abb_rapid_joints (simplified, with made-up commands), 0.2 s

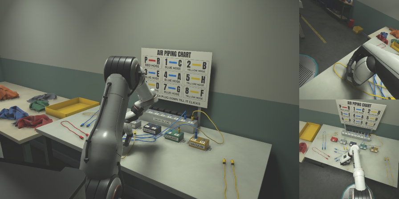R joints -1 34 89 -115 -93 104, 561 133 37, -25 -2 -97, -9 100 0, 0, tips 25 56 154, 27 74 157, 9 64 89, -15 61 80, -31 59 72. Torso joints 471. Base. Camera -350 -231 596, 93 21 -30, 23 -97 1
MoveAbsJ [-0.6,33.9,88.7,-115.4,-93.1,103.8], v10, fine, tool0;
g_MoveTo 0.0;
Set_thumb [24.6,56.3,154.4];
Set_index [26.5,73.7,157.0];
Set_middle [9.3,63.8,89.2];
Set_ring [-14.7,61.3,79.6];
Set_little [-31.1,59.1,72.3];
Set_torso [471.1];
Set_base [0.0,0.0,0.0];

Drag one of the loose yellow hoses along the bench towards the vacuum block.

Set_thumb [24.7,60.4,152.3];
Set_index [27.6,68.6,153.8];
Set_middle [9.2,63.8,89.1];
Set_ring [-15.1,61.8,79.2];
Set_little [-30.3,58.9,72.9];
Set_base [-0.1,-0.1,0.0];
